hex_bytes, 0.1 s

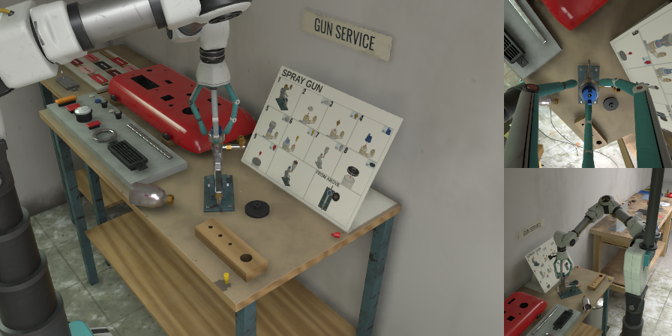R -93 656 1183, 0 100 -1, 90 -1 -43, 52, tips 0 -33 199, 28 16 200, -28 17 199. Base. Camera 814, 0 54 84, 100 0 0

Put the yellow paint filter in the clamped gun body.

7FC804743800800800B39800800800800800800800800800800800800
